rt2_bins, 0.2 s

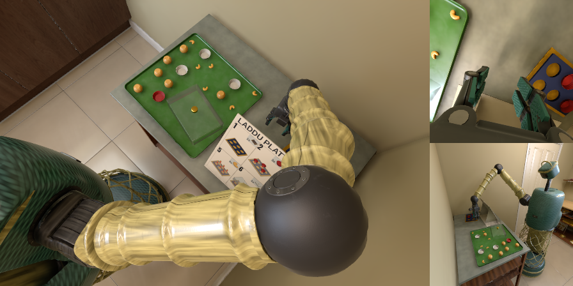R 632 -561 107, 1 -1 -100, -18 -98 1, 60. Base. Camera 225 -447 930, 27 8 -96, 42 -91 4

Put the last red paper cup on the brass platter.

0 128 167 128 129 126 147 119 128 128 128
